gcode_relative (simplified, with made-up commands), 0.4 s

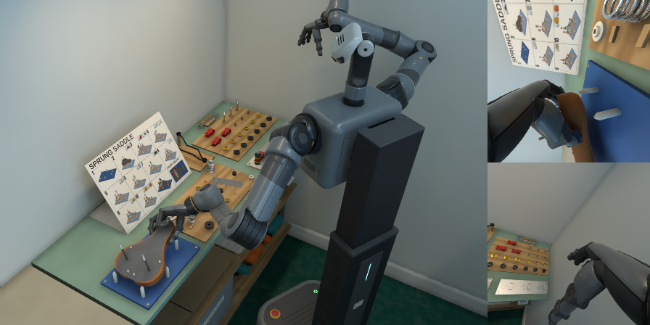R 551 -253 498, 0 0 -100, 100 0 0, 96, tips 17 -13 122, 29 106 123, 6 107 125, -18 107 121. L 274 563 91, -33 69 -64, -90 -44 -2, 55, tips 17 -11 124, 27 -80 124, 6 -83 125, -13 -42 57. Base. Camera -789 953 1287, 65 -44 -62, -54 -84 3

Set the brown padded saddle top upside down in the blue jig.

T2 G91 G1 X-0.2 Y0.3 Z-28.3 A-10.1 B-5.5 C0.5 S39.9
